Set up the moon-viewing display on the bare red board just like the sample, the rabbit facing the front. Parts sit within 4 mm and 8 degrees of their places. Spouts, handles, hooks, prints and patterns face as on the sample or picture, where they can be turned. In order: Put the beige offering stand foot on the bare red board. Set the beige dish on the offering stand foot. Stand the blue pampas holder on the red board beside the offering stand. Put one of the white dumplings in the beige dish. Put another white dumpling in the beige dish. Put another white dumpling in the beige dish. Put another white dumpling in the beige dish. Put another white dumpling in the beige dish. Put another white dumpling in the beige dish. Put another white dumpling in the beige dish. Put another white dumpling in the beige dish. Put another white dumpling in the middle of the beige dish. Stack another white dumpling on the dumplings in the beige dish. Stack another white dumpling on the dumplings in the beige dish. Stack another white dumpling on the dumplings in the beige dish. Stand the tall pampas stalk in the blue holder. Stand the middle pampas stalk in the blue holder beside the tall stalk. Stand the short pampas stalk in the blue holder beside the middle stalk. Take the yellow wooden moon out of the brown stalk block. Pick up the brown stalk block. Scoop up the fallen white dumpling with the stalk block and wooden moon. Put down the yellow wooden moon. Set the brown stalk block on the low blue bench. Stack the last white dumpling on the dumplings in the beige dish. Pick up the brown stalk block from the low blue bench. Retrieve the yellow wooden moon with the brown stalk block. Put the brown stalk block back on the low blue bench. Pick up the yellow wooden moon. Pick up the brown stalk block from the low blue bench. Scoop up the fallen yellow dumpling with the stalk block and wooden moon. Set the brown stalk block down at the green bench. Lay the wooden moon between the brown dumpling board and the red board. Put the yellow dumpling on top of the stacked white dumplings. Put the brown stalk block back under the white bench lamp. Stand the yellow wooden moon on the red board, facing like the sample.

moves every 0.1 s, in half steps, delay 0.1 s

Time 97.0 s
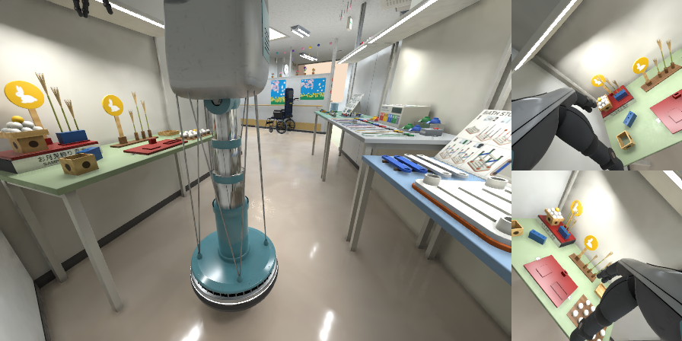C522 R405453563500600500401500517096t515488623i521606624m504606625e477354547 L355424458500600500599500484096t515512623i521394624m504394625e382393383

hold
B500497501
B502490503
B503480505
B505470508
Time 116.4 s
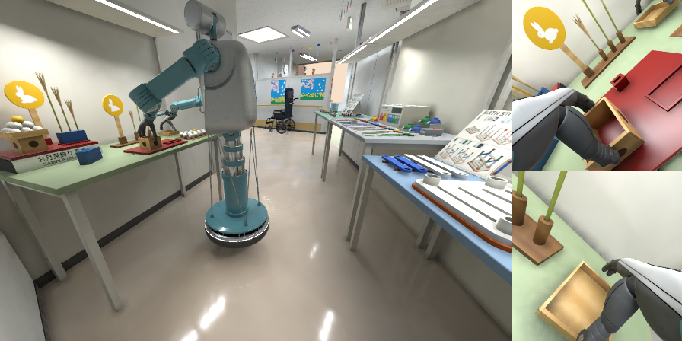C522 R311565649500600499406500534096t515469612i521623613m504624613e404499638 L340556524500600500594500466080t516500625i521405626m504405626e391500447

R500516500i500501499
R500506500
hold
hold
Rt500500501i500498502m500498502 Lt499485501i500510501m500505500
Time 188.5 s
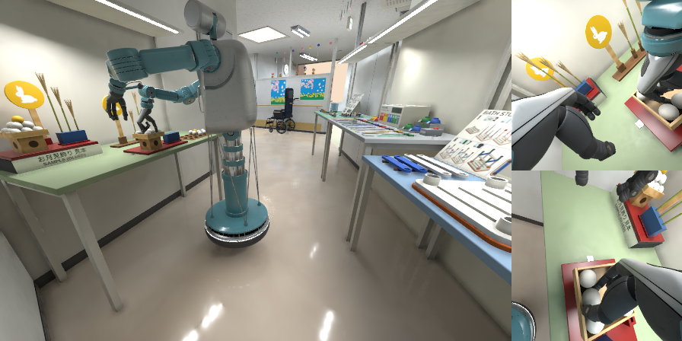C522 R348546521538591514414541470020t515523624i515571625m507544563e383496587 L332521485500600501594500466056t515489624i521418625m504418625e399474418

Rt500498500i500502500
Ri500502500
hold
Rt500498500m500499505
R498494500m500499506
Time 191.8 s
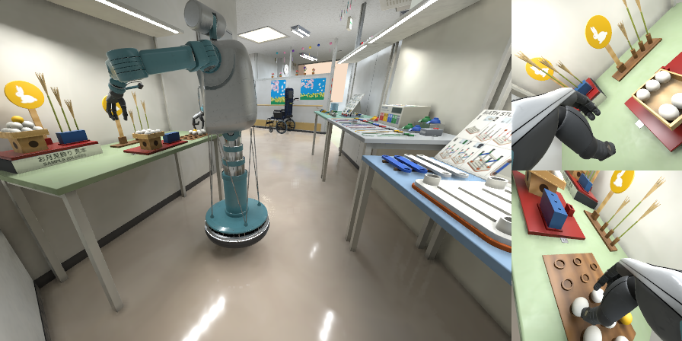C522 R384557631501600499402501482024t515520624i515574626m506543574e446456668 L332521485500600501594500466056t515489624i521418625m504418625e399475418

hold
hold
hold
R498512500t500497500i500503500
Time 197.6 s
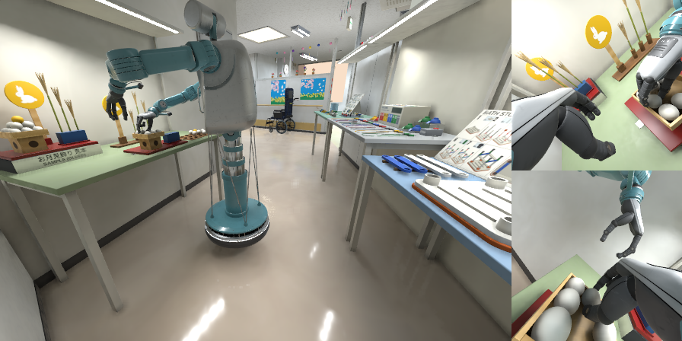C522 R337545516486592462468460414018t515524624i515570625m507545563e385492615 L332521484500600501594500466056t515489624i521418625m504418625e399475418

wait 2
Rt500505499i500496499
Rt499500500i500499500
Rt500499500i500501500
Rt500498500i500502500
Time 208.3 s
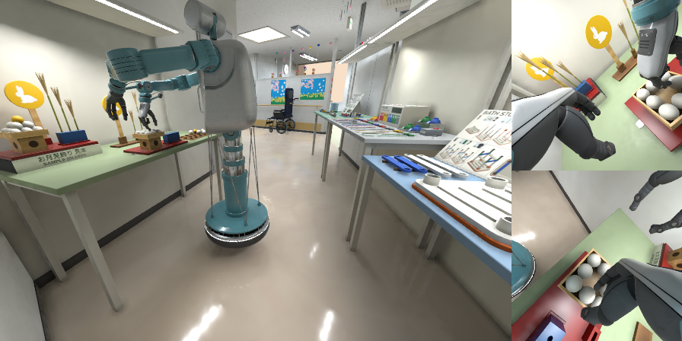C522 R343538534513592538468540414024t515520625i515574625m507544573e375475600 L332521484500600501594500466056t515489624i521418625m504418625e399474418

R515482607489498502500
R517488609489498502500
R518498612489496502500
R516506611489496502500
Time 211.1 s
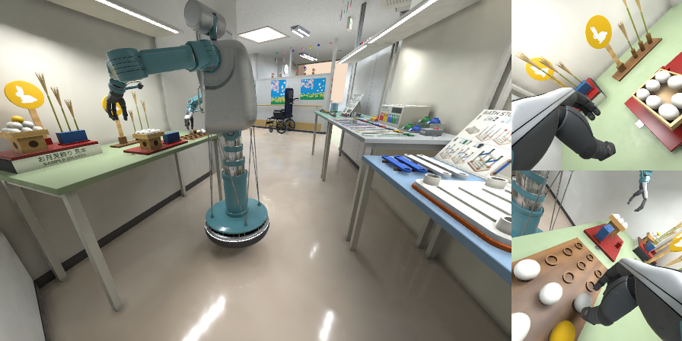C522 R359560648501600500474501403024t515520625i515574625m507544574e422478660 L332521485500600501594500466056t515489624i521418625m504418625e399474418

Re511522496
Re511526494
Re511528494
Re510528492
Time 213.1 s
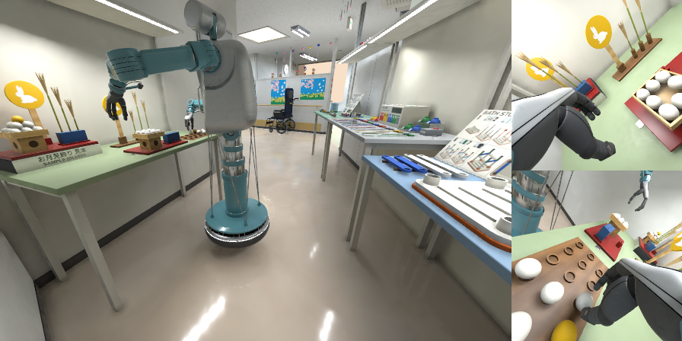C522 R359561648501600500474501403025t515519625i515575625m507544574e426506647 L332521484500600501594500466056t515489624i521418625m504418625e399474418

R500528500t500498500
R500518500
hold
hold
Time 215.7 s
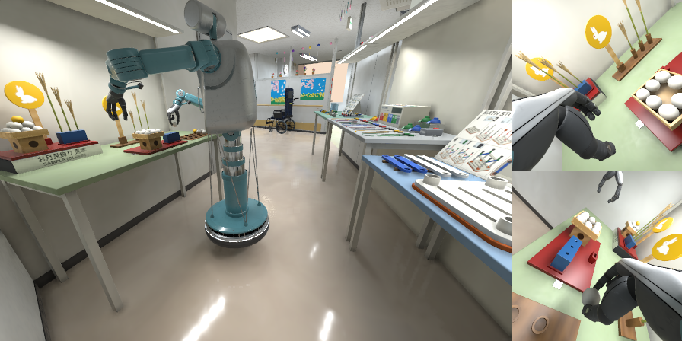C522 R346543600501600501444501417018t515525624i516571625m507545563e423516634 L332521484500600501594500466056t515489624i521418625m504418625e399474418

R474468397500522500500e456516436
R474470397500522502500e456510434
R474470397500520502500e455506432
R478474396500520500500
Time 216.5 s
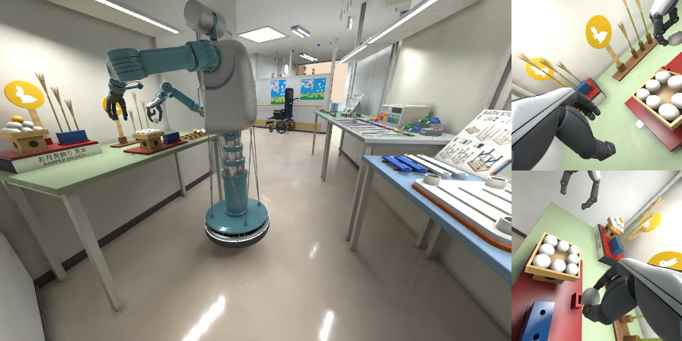C522 R337532555501600500421501439018t515525624i516571625m507545563e405519606 L332521484500600501594500466056t515489624i521418625m504418625e399474418

R511514392500522500500e466478469
R514520399498520500500e474484458
R513526413498518500500e490496447
R509530436500512502500
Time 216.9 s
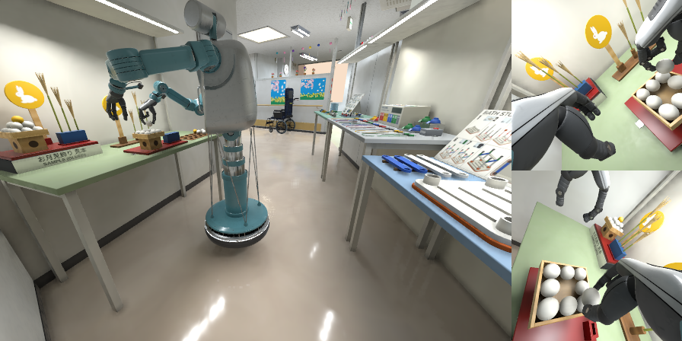C522 R339534532501600500412501453018t515525624i516571625m507545563e399515597 L332521484500600501594500466056t515489624i521418625m504418625e399474418

R505532466500506502500
R502526488
hold
hold
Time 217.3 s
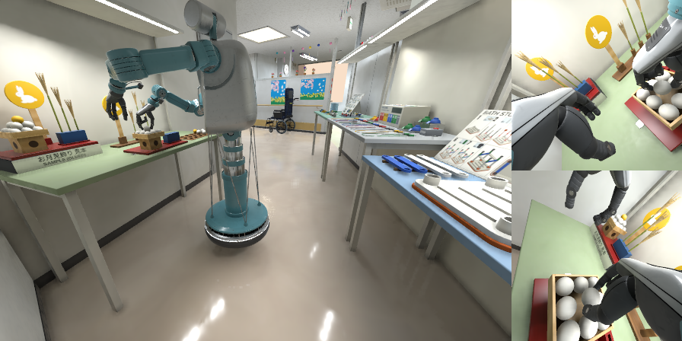C522 R340540523500600500409500458018t515525624i516571625m507545563e400516591 L332521485500600501594500466056t515489624i521418625m504418625e399475418

hold
R501512504
R503522507
R503526507
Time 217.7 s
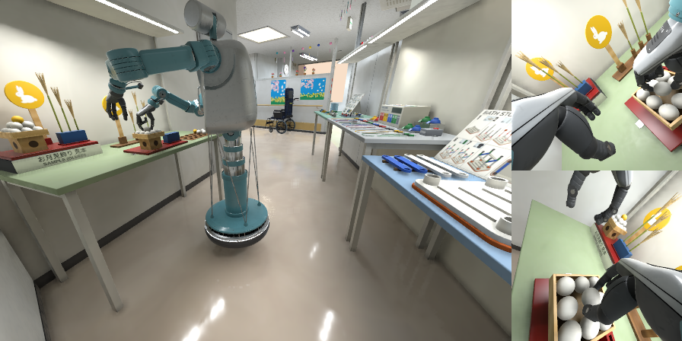C522 R340541524500600500409500458018t515525624i516571625m507545563e400517591 L332521484500600501594500466056t515489624i521418625m504418625e399474418

R502522502
R500514500
hold
hold
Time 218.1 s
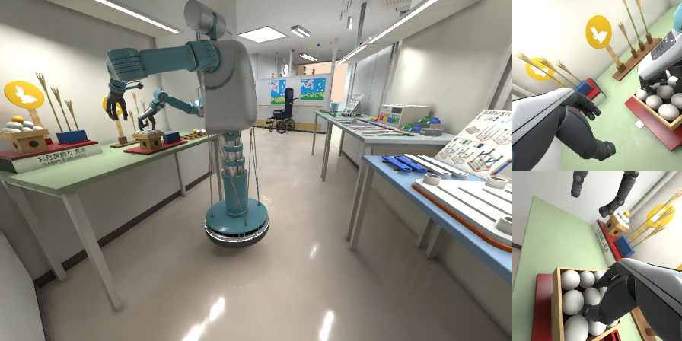C522 R340545524500600500409500458018t515525624i516571625m507545563e402518592 L332521484500600501594500466056t515489624i521418625m504418625e399475418

hold
hold
Rt501505499i500495499
Rt499500500i500499500
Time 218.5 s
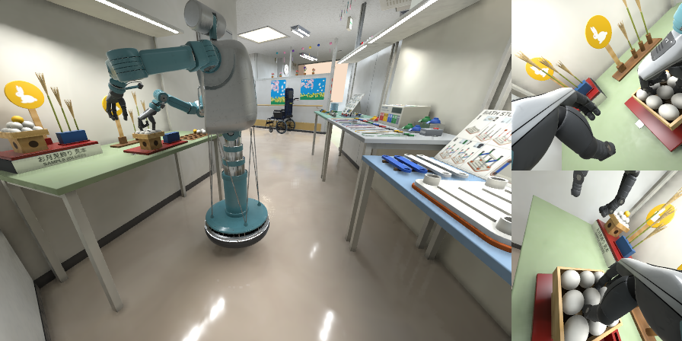C522 R340546524500600500409500458018t515525624i516571625m507545563e402518592 L332521484500600501594500466056t515489624i521418625m504418625e399474418

Rt500499500i500501500
Rt500498500i500502500
hold
hold
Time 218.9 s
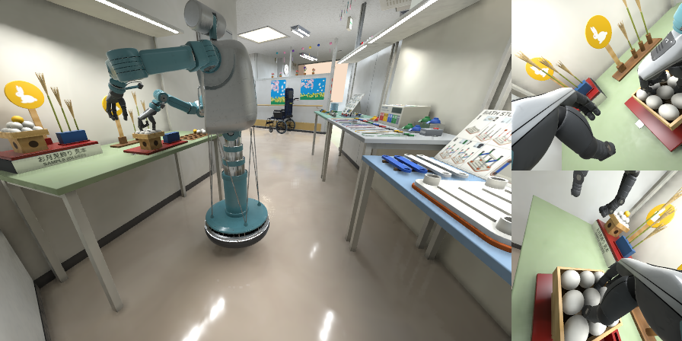C522 R340546524500600500409500458021t515523624i515572625m507545563e402518592 L332521484500600501594500466056t515489624i521418625m504418625e399475418

R500492500
R500478500i500499500
R503466507t500499500m500499503
R507462518500502500500t500498500i500501500m500499507
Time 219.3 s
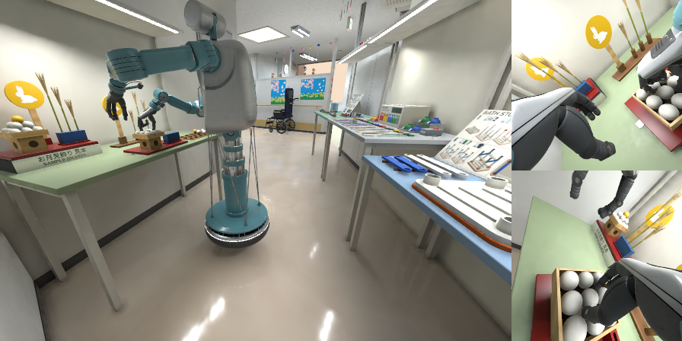C522 R340544524500600500409500458022t515522624i515573625m507545563e402518592 L332521485500600501594500466056t515489624i521418625m504418625e399475418

R516470542500504500500i500501500m500499508e501498535
R529484571500504498500m499500506e513504568
R537496591500506498500m499500505e528510585
R541500600500506500500
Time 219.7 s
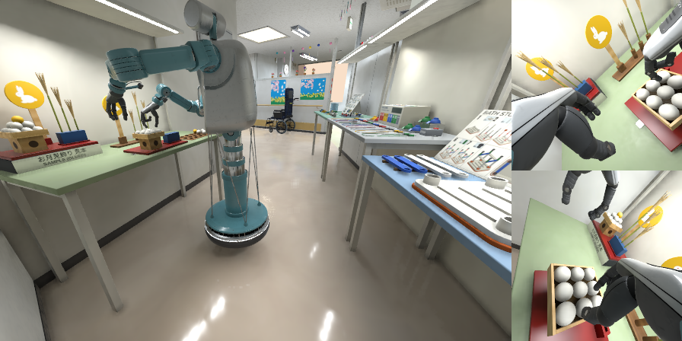C522 R344537533500600500409500460023t515521624i515573625m507543571e402517600 L332521484500600501594500466056t515489624i521418625m504418625e399474418

R543502602500506500500m500500502
R542502604500506498500
R542502604500506498500m500500501
R542502604500506498500
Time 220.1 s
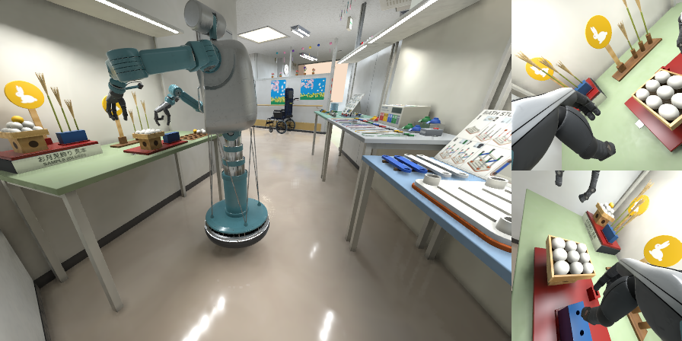C522 R353538554500600500407500464023t515520624i515574625m506543573e412519619 L332521484500600501594500466056t515489624i521418625m504418625e399474418

R542502604500506500500
R542506604502506500500
R542512604502506498500
R540516604500508498500
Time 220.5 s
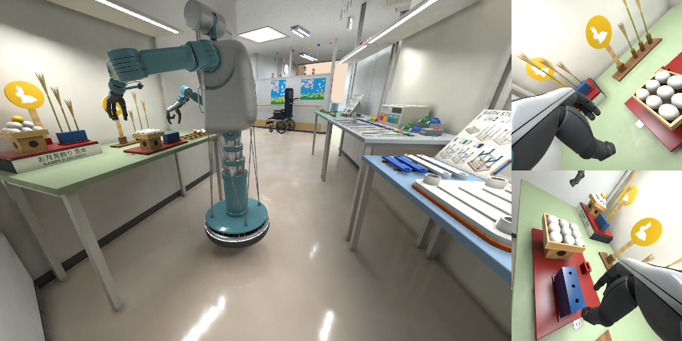C522 R362538577500600500405500468023t515520624i515574625m506543574e428515638 L332521485500600501594500466056t515489624i521418625m504418625e399474418

R541518602500508500500
R541522602500506500500
R540526598500506498500
R537526591500506498500
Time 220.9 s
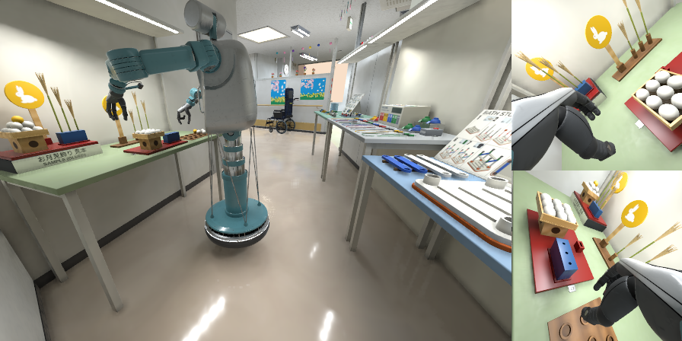C522 R370542599500600500404500473023t515520624i515574625m506543574e446499656 L332521485500600501594500466056t515489624i521418625m504418625e399474418

R536526585e564428527
R538528587500504500500e581468502
R542532598500508500500e588484489
R542532604502508500500e580480488
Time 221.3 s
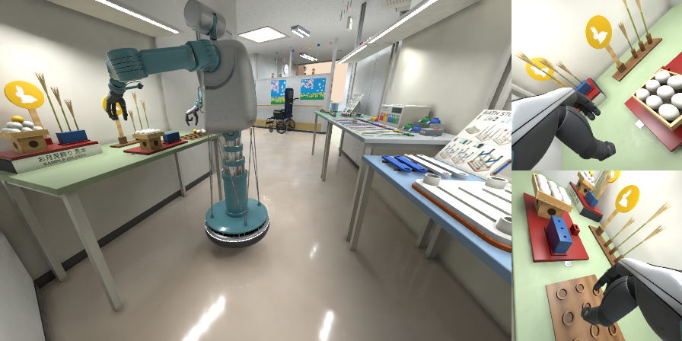C522 R378547617500600499403500476023t515520624i515574625m506543574e461484662 L332521484500600501594500466056t515489624i521418625m504418625e399474418

R541530602502506498500e567490483
R538530593502506498500e560512473
R533532578502506500500e551528467
R521532549e530534471
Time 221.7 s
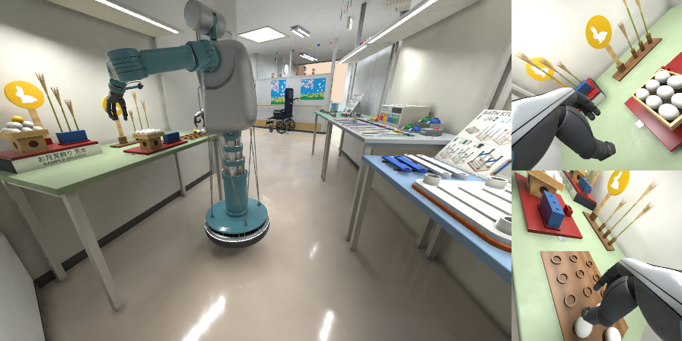C522 R386554638501600499402500481023t515520624i515574625m506543574e476483659 L332521484500600501594500466056t515489624i521418625m504418625e399475418

R508530522
R503520507
hold
hold
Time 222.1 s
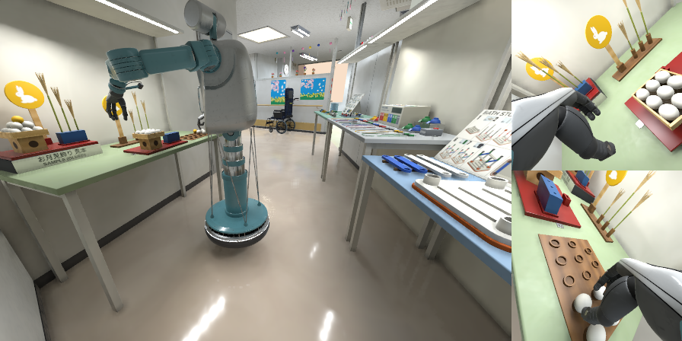C522 R389560645500600500402500482023t515520624i515574625m506543574e480488655 L332521484500600501594500466056t515489624i521418625m504418625e399474418

R500502498t500498500i500501500
R500512498t500496500i500504500
R500522500
R500528500
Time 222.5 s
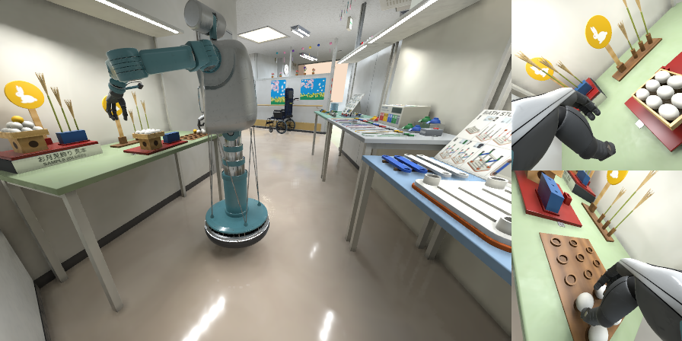C522 R389561645500600500402500482027t515518624i515576625m506543574e480488655 L332521484500600501594500466056t515489624i521418625m504418625e399474418

R500528500
R500518500
hold
hold
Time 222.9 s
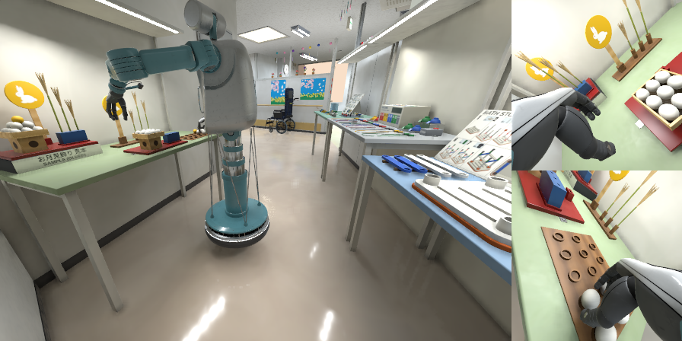C522 R389566645500600500402500482029t515517624i515577625m506543574e478490654 L332521485500600501594500466056t515489624i521418625m504418625e399474418

Rt500503500i500498500
Rt500509500i500492500
Rt500512500i500489500
Rt500504500i500494500
Rt500501500i500499500m500500499
Rt501505499i501495499m500500497
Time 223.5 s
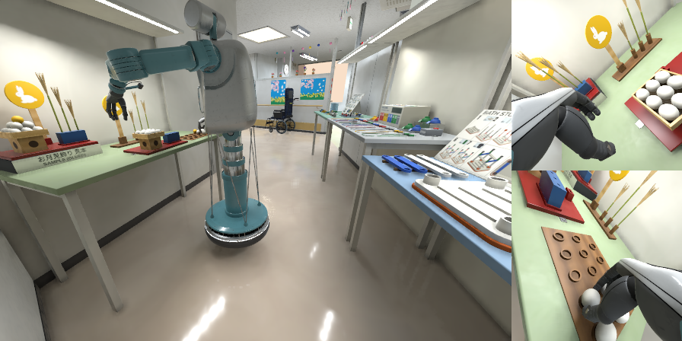C522 R389566645500600500402500482019t515524624i515571626m506543574e478490654 L332521485500600501594500466056t515489624i521418625m504418625e399474418

R500498500t501508498i501493498
R500486500m500500497
R498472498t501511498i501490498m500500497
R495460487m500500497
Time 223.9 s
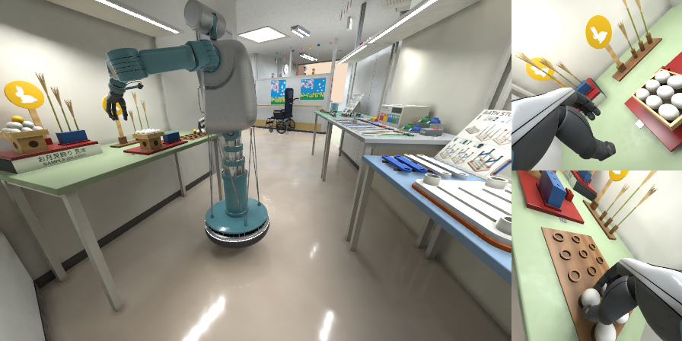C522 R389565645500600500402500482018t515524624i516570625m506543571e479490654 L332521485500600501594500466056t515489624i521418625m504418625e399474418

R490454469500496500500m500500497
R479460443500492500500m500500497
R469470418500490500500
R464476403500488500500m500500497
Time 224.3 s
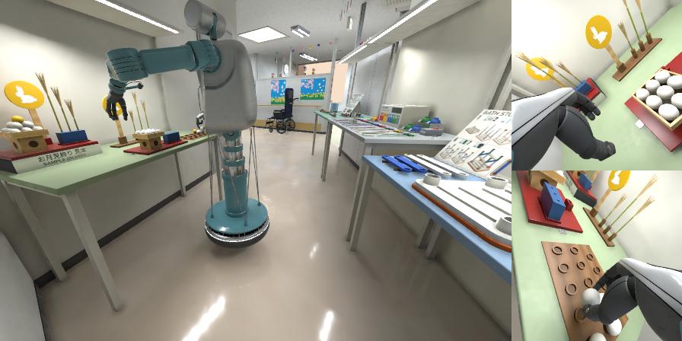C522 R387556638500600500402500479017t515525624i516570625m506543567e478489655 L332521485500600501594500466056t515489624i521418625m504418625e399474418

R463478399500488500500
R463478399498488500500
R463478401498488500500m500501498
R463478401500486500500
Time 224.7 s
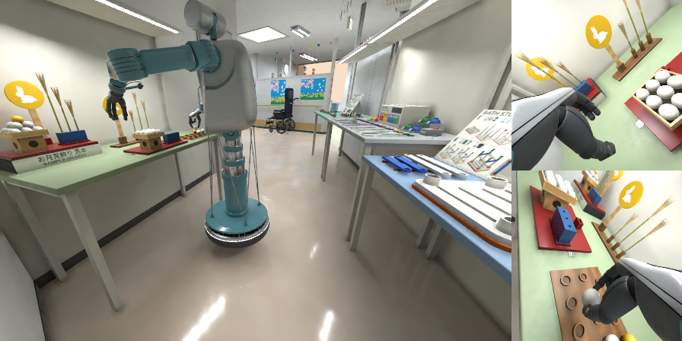C522 R379551618500600500404500471017t515525624i516570625m506543564e467496655 L332521485500600501594500466056t515489624i521418625m504418625e399474418

R463476399500486500500
R463476399498488500500
R463476399498488500500
R463478399498486502500
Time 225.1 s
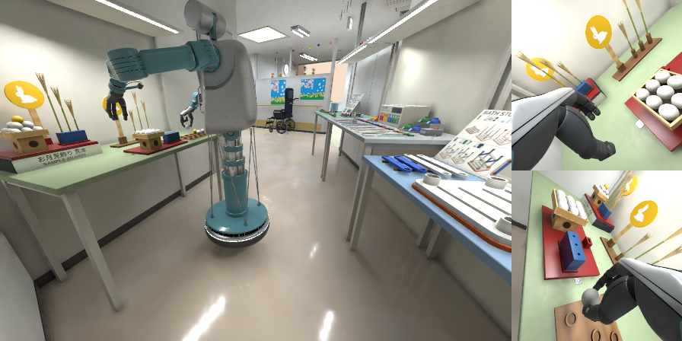C522 R372547596501600501407501462018t515525624i516570625m506544563e450507650 L332521485500600501594500466056t515489624i521418625m504418625e399474418

R463478399500486502500
R463476399500488500500
R461476398498488500500
R463476401498488500500
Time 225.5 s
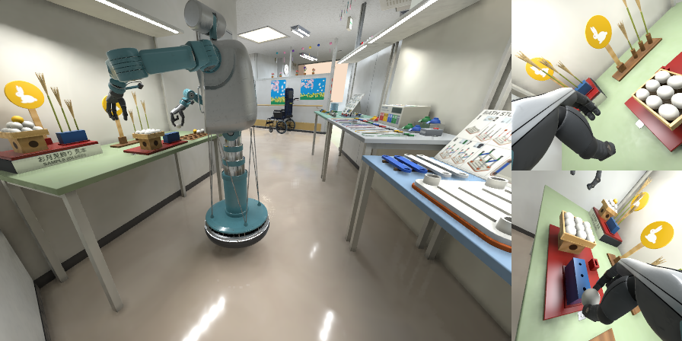C522 R364542575501600501411501454018t515525624i516570625m506544563e432518636 L332521485500600501594500466056t515489624i521418625m504418625e399474418

R463478401500488502500
R463478399500486502500
R463476399500486500500
R465476401498488500500
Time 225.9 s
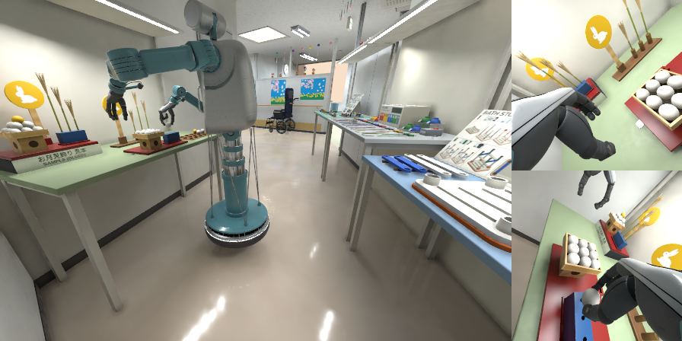C522 R356537553500600500416501446018t515525624i516570625m506544563e415521618 L332521485500600501594500466056t515489624i521418625m504418625e399474418

R465476401498488502500
R465478399500488502500e436466434
R465480401500488500500e429448449
R468488418498490500500e444454456
